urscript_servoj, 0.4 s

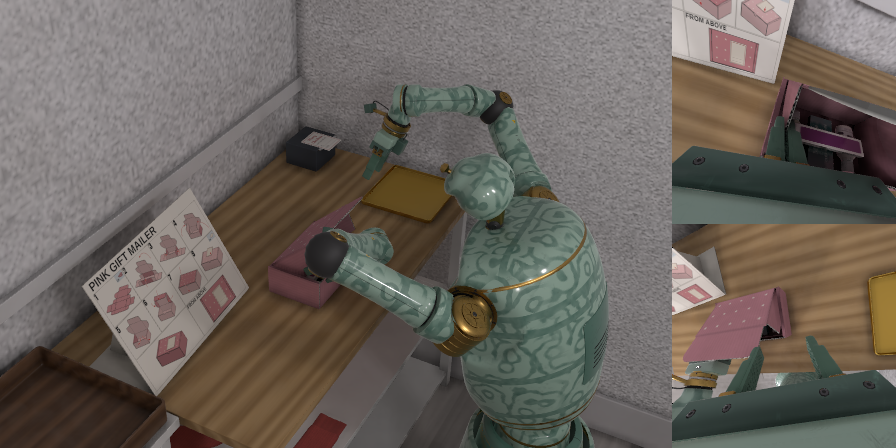R joints 145 46 -92 106 142 -103 93, 542 -166 1057, 32 22 -92, 7 -98 -21, 60. L joints 143 22 -123 129 74 -88 149, 577 91 903, 81 1 -59, 6 -100 7, 2. Torso joints 146. Base. Camera -323 1626 2276, 39 -72 -57, -88 -48 1
servoj([2.5267, 0.8017, -1.6123, 1.8432, 2.4804, -1.7909, 1.6150]) # right
rq_move(116) # right
servoj([2.4949, 0.3912, -2.1484, 2.2507, 1.2983, -1.5297, 2.6011]) # left
rq_move(250) # left
set_torso([0.146])
set_base([0.000, 0.000, 0.0000])

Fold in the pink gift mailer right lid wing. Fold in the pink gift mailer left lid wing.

servoj([2.5636, 0.4620, -1.6477, 1.5412, 2.6738, -1.8647, 1.6916]) # right
servoj([2.4939, 0.3936, -2.1486, 2.2531, 1.2926, -1.5300, 2.6054]) # left
rq_move(255) # left
set_base([0.000, 0.000, 0.0002])
